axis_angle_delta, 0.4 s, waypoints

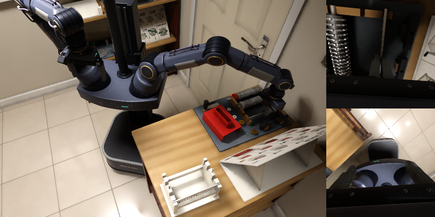R 308 18 368, 0 0 -100, 0 -100 0, 110. L 109 772 61, 0 0 -100, 83 55 0, 3. Base. Camera 875 444 969, -60 -15 -79, -21 98 -3

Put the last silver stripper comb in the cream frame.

right rotation: 0.77 -0.64 0.00 0.1
left position: 2.5 -2.1 5.5; rotation: 0.86 -0.38 -0.33 0.1; gripper: 0.0
base: 0.0 0.0 0.0
